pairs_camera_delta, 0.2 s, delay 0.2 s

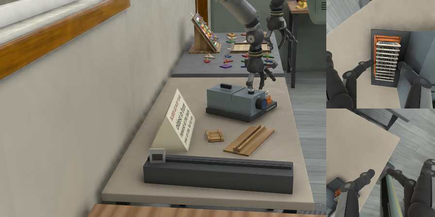R 556 -309 2278, 5 94 34, 94 -16 29, 27, tips 0 -23 145, 23 99 132, 0 21 147, -23 103 129. L 409 -85 2000, 12 92 38, -66 37 -66, 57, tips 0 51 145, 23 -103 128, 0 -23 147, -23 -103 128. Base. Camera 702, -6 -94 -34

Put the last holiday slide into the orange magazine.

R: position x=+0 y=+0 z=+0 rotation rx=+0.1 ry=+0.0 rz=+0.1 grip=+1 thumb thumb_x=+0 thumb_y=+0 thumb_z=+0 index index_x=+0 index_y=+3 index_z=-2 middle middle_x=+0 middle_y=+0 middle_z=+0 ring ring_x=+0 ring_y=+0 ring_z=+0 | L: position x=-2 y=-30 z=-12 rotation rx=-0.1 ry=-0.5 rz=-0.2 grip=-1 thumb thumb_x=+0 thumb_y=+0 thumb_z=+0 index index_x=+0 index_y=+0 index_z=+0 middle middle_x=+0 middle_y=-1 middle_z=+0 ring ring_x=+0 ring_y=+0 ring_z=+0 | base forward=+0 left=+0 turn_left=+0.0
